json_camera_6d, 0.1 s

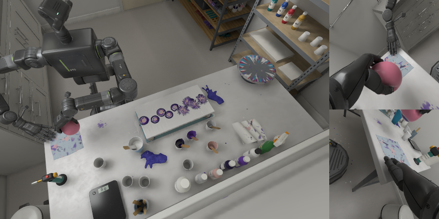R -852 163 1169, 3 49 87, 94 28 -19, 29, tips 56 104 74, 26 143 97, 5 154 102, -17 145 98, -40 123 85. L -575 91 983, 1 46 89, 96 -26 13, 73, tips 16 -1 124, 21 -88 126, 4 -90 125, -12 -86 122, -28 -85 109. Base. Camera 1097, 0 -46 -89
{"right": {"position": [-0.852, 0.163, 1.169], "rotation": [0.338, -0.826, 0.450, 0.941, 0.280, -0.192], "gripper": 0.029, "thumb": [0.056, 0.104, 0.074], "index": [0.026, 0.143, 0.097], "middle": [0.005, 0.154, 0.102], "ring": [-0.017, 0.145, 0.098], "little": [-0.040, 0.123, 0.085]}, "left": {"position": [-0.575, 0.091, 0.983], "rotation": [-0.294, -0.849, 0.439, 0.956, -0.263, 0.130], "gripper": 0.073, "thumb": [0.016, -0.001, 0.124], "index": [0.021, -0.088, 0.126], "middle": [0.004, -0.090, 0.125], "ring": [-0.012, -0.086, 0.122], "little": [-0.028, -0.085, 0.109]}, "base": [0.000, 0.000, 0.000]}

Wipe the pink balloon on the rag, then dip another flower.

{"right": {"position": [-0.855, 0.162, 1.175], "rotation": [0.334, -0.831, 0.445, 0.942, 0.295, -0.157], "gripper": 0.014, "thumb": [0.056, 0.104, 0.074], "index": [0.026, 0.143, 0.097], "middle": [0.004, 0.142, 0.113], "ring": [-0.017, 0.145, 0.098], "little": [-0.040, 0.123, 0.085]}, "left": {"position": [-0.642, 0.113, 0.992], "rotation": [-0.141, -0.875, 0.462, 0.990, -0.124, 0.066], "gripper": 0.058, "thumb": [0.016, -0.007, 0.125], "index": [0.021, -0.085, 0.126], "middle": [0.004, -0.088, 0.125], "ring": [-0.013, -0.084, 0.122], "little": [-0.028, -0.085, 0.109]}, "base": [0.000, 0.000, 0.000]}
